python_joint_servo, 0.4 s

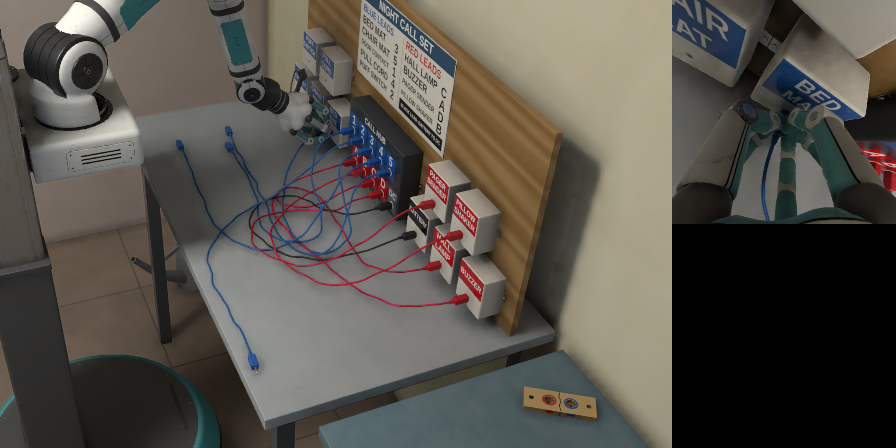R joints -28 61 102 40 -37 93, 684 224 63, 78 -3 -63, -22 -95 -23, 6, tips 0 -9 141, 4 -1 139, 5 9 141, -3 14 143, -11 -10 143. Torso joints 791. Base. Camera -97 -1507 1201, 34 72 -60, 92 -40 5
arm.servo_j([-0.489, 1.061, 1.776, 0.705, -0.638, 1.627])
arm.gripper.move(0.006)
arm.move_thumb(0.000, -0.009, 0.141)
arm.move_index(0.004, -0.001, 0.139)
arm.move_middle(0.005, 0.009, 0.141)
arm.move_ring(-0.003, 0.014, 0.143)
arm.move_little(-0.011, -0.010, 0.143)
torso.move(0.791)
base.move(0.000, 0.000, 0.000)

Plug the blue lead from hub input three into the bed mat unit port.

arm.servo_j([-0.493, 1.074, 1.784, 0.664, -0.720, 1.674])
arm.gripper.move(0.051)
arm.move_thumb(0.000, -0.033, 0.146)
arm.move_index(0.032, -0.010, 0.146)
arm.move_middle(0.020, 0.027, 0.146)
arm.move_ring(-0.021, 0.030, 0.147)
arm.move_little(-0.034, -0.013, 0.147)
